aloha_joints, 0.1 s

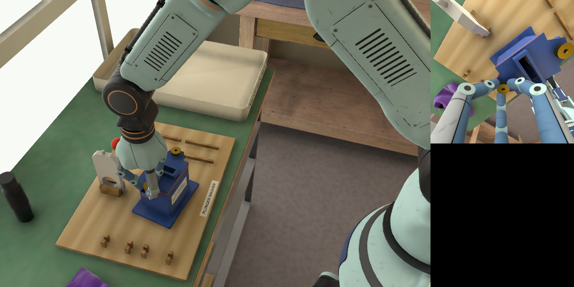R joints -21 33 104 -6 35 170, 445 178 124, 0 0 -100, -82 -58 0, 17, tips 0 -14 146, 13 10 146, -17 7 145. Torso joints 271. Base. Camera 4 525 814, 42 -55 -72, -79 -62 1
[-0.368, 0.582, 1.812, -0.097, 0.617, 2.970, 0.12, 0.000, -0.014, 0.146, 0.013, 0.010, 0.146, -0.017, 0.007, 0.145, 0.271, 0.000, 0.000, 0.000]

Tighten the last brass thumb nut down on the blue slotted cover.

[-0.371, 0.583, 1.810, -0.088, 0.625, 2.879, 0.11, 0.000, -0.015, 0.146, 0.013, 0.011, 0.146, -0.018, 0.007, 0.145, 0.271, 0.000, 0.000, 0.000]
